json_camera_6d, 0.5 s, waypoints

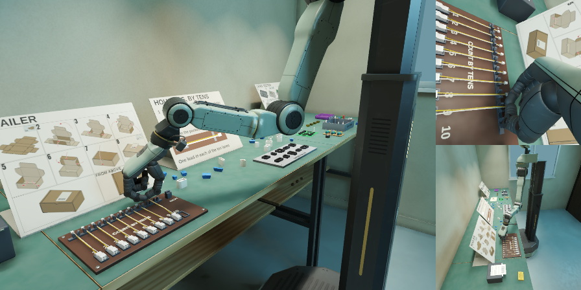R -199 153 797, 9 92 37, -96 18 -20, 0, tips 19 51 129, 25 63 131, 8 52 84, -13 49 74. Base. Camera 1157, -2 -96 -26
{"arm": {"position": [-0.199, 0.153, 0.797], "rotation": [0.250, 0.342, -0.906, -0.964, 0.178, -0.199], "gripper": 0.000, "thumb": [0.019, 0.051, 0.129], "index": [0.025, 0.063, 0.131], "middle": [0.008, 0.052, 0.084], "ring": [-0.013, 0.049, 0.074]}, "base": [0.000, 0.000, 0.000]}

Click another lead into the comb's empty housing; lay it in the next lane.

{"arm": {"position": [-0.199, 0.153, 0.797], "rotation": [0.245, 0.340, -0.908, -0.965, 0.181, -0.192], "gripper": 0.001, "thumb": [0.019, 0.047, 0.129], "index": [0.025, 0.066, 0.131], "middle": [0.008, 0.052, 0.084], "ring": [-0.013, 0.049, 0.074]}, "base": [-0.001, 0.000, 0.000]}
